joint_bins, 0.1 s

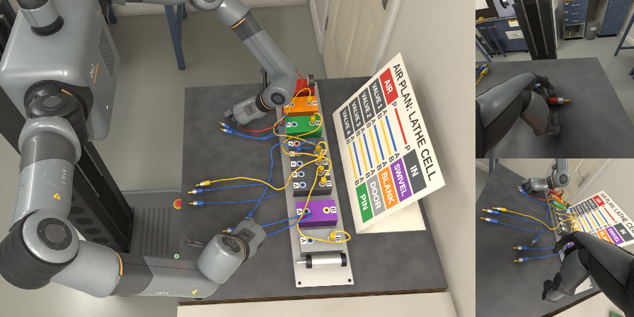R joints 84 102 -132 108 -17 24 77, 438 -347 120, 0 -1 -100, 57 82 -1, 39, tips 17 9 116, 27 84 117, 6 44 75, -13 40 67. L joints 76 26 -124 53 -47 82 59, 442 161 1, -10 46 -88, 92 39 9, 16, tips 18 -26 108, 26 -73 109, 6 -44 74, -13 -40 66. Torso joints 722. Base. Camera 452 -737 1137, -2 54 -84, 100 -4 -5

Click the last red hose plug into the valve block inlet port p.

128 128 128 128 128 128 128 104 128 128 128 128 128 128 128 128 128 128 128 128 128 128 128 128 128 128 128 26 128 132 130 129 124 130 128 128 130 128 128 130 128 128 128 128
